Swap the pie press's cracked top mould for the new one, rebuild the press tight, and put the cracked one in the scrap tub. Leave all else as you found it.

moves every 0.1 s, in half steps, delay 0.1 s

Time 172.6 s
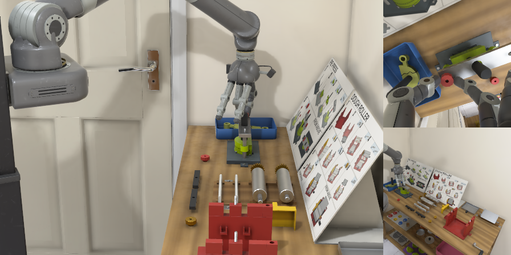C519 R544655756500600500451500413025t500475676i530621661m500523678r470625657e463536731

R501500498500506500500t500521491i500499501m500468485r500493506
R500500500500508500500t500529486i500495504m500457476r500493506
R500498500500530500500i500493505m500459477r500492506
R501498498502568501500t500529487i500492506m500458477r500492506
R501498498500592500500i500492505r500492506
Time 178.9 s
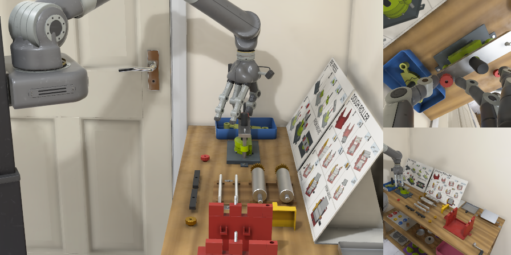C519 R544655755500600499437500422034t500470676i530613666m500527677r470612667e462537732

Ri500508493r500509492
Rr500506495
Ri500502498
Ri500503497
R500496500i500503497
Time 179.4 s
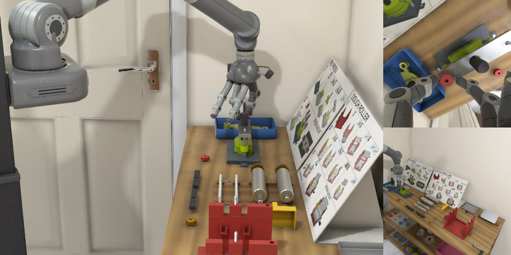C519 R544655756500600499437500422035t500469676i530620661m500528678r470624657e462537732

R503476499i500505496
R501454498500498500500
R494440494500474500500i500505496
R487440487500446500500i500504496
R485462482500424500500i500502498
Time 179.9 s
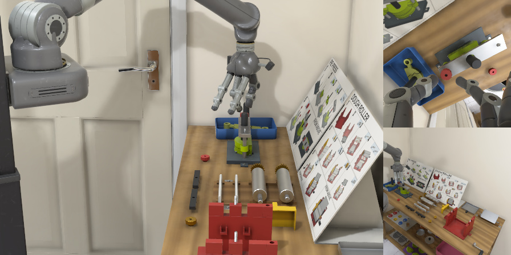C519 R543645755500600500449500414035t500469676i530623658m500528678r470624657e459527729

R481488481499410502500
R481502481499404502500
R479502480499402502500
R478500478500402500500
R480500478500402500500
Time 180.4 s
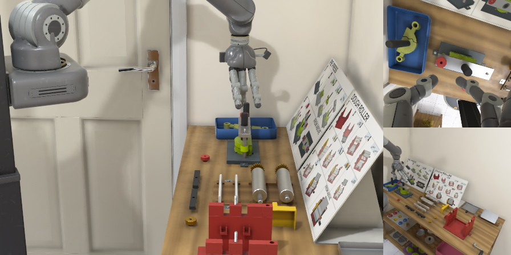C519 R538642749500600500535500406035t500469676i530625657m500528678r470624657e461516720

R479500480499402502500
R479502480499404502500
R479502480500404500500
R479502480500402500500
R480500478499402502500
